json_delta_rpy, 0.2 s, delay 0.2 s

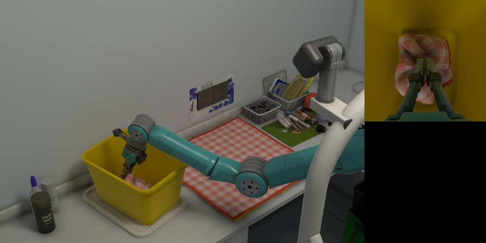R 949 541 126, 35 15 -93, 39 -92 0, 2. Camera -461 1032 1260, 75 -38 -53, -46 -89 -2

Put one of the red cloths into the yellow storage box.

{"arm": {"position": {"x": 0.4, "y": 0.1, "z": 0.2}, "rotation": {"roll": -0.4, "pitch": -0.3, "yaw": 0.1}, "grip": 0.30}}
